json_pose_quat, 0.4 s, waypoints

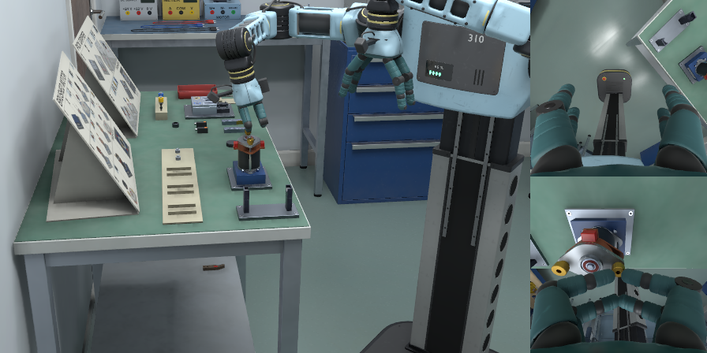R 371 -379 110, -18 17 -97, -70 -72 0, 6, tips 18 -11 107, 19 11 107, -19 6 108, -19 -6 108. L 407 -51 273, 0 0 -100, 0 -100 0, 112, tips 19 66 131, 19 -66 131, -19 -66 131, -19 66 131. Base. Camera 1591 556 657, -74 -55 -40, -60 80 2
{"right": {"position": [0.371, -0.379, 0.110], "rotation": [0.048, -0.920, 0.373, 0.116], "gripper": 0.006, "thumb": [0.018, -0.011, 0.107], "index": [0.019, 0.011, 0.107], "middle": [-0.019, 0.006, 0.108], "ring": [-0.019, -0.006, 0.108]}, "left": {"position": [0.407, -0.051, 0.273], "rotation": [0.001, -1.000, 0.000, 0.001], "gripper": 0.112, "thumb": [0.019, 0.066, 0.131], "index": [0.019, -0.066, 0.131], "middle": [-0.019, -0.066, 0.131], "ring": [-0.019, 0.066, 0.131]}, "base": [0.000, 0.000, 0.000]}

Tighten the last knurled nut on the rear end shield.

{"right": {"position": [0.383, -0.372, 0.106], "rotation": [0.085, -0.758, 0.639, 0.099], "gripper": 0.000, "thumb": [0.018, -0.010, 0.107], "index": [0.019, 0.008, 0.107], "middle": [-0.019, 0.004, 0.106], "ring": [-0.019, -0.004, 0.106]}, "left": {"position": [0.408, -0.052, 0.273]}}
